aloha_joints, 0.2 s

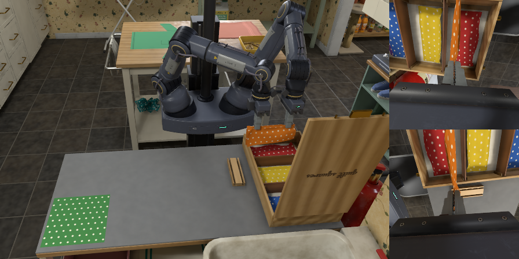R joints -39 47 17 70 -30 79 -30, 438 132 182, 10 0 -99, 99 0 10, 2. L joints -3 10 1 100 -23 66 -78, 437 255 181, 11 0 -99, -99 0 -11, 2. Torso joints 491. Base. Camera 1398 -228 946, -78 10 -62, 11 99 2
[-0.059, 0.173, 0.017, 1.746, -0.393, 1.160, -1.368, 0.02, -0.672, 0.827, 0.291, 1.218, -0.521, 1.372, -0.522, 0.02, 0.491, 0.000, 0.000, 0.000]

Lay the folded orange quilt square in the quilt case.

[-0.007, 0.165, -0.010, 1.740, -0.384, 1.147, -1.450, 0.00, -0.714, 0.897, 0.288, 1.137, -0.524, 1.388, -0.502, 0.00, 0.491, 0.000, 0.000, 0.000]
